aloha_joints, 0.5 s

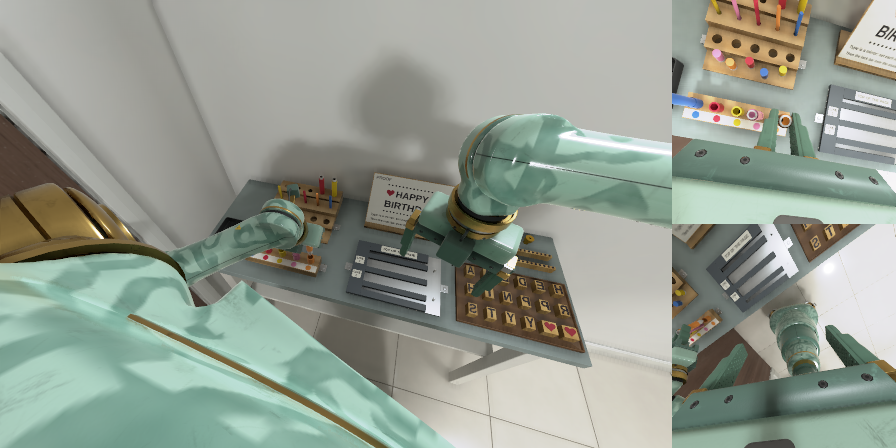R joints 100 9 -97 106 126 -99 126, 348 26 1130, 0 0 -100, 0 -100 0, 110. L joints -10 39 -13 130 42 -102 -96, 356 327 952, 47 18 -86, 36 -93 0, 17. Torso joints 458. Base. Camera 93 45 1488, 50 36 -79, 59 -81 0
[-0.174, 0.679, -0.222, 2.271, 0.731, -1.784, -1.670, 0.15, 1.745, 0.157, -1.699, 1.843, 2.192, -1.723, 2.199, 1.00, 0.458, 0.000, 0.000, 0.000]

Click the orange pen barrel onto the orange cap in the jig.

[-0.181, 0.679, -0.246, 2.233, 0.685, -1.722, -1.684, 0.00, 1.745, 0.157, -1.699, 1.843, 2.192, -1.723, 2.199, 1.00, 0.458, 0.000, 0.000, 0.000]
